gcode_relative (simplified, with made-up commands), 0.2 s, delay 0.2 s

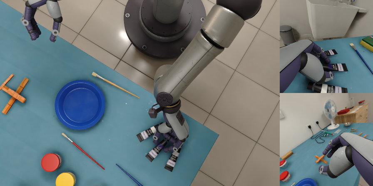R 654 -50 956, 70 38 -60, 50 -86 4, 35, tips 16 26 137, 25 77 138, 6 77 138, -14 78 134. L 684 417 763, 65 -4 -76, 5 -99 9, 9, tips 18 -28 137, 24 -72 138, 5 -36 99, -11 -30 88. Camera 716 345 1683, -13 -10 -99, -61 79 0

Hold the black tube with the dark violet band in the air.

T1 G91 G1 X0.0 Y0.1 Z0.0 A0.0 B0.0 C0.0 S34.6
T2 G91 G1 X-0.1 Y0.1 Z0.0 A0.0 B0.0 C0.0 S0.0
T2 M100 (thumb) 0.2 -2.7 -0.2
T2 M100 (index) -0.3 3.9 0.0
